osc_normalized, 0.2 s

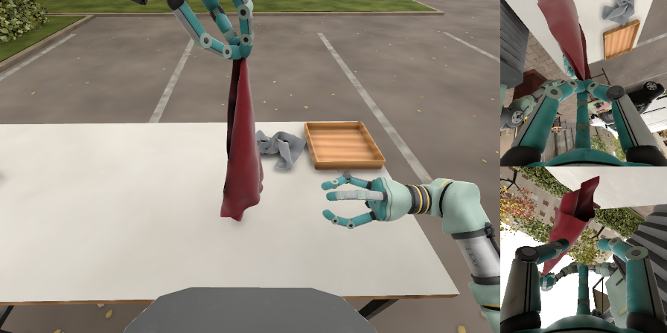R 412 -172 990, 8 99 -9, -100 8 1, 51, tips 0 -34 147, 29 17 147, -29 17 147. L 466 18 1278, 11 -49 -86, 97 23 -1, 0, tips 0 8 148, 4 -2 145, -5 -6 148. Base. Head 0 45. Camera 107 -1 1396, 71 0 -71, 0 -100 0

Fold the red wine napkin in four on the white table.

[0.000, 0.000, 0.000, 0.000, 0.000, 0.000, 0.27, 0.000, 0.000, 0.000, 0.000, 0.000, 0.000, 0.000, 0.000, 0.000, 0.017, 0.001, 0.004, 0.001, 0.003, 0.180, 0.83, 0.000, 0.000, 0.000, 0.000, 0.000, 0.000, 0.000, 0.000, 0.000, 0.000, 0.000, 0.000, 0.000, 0.000]
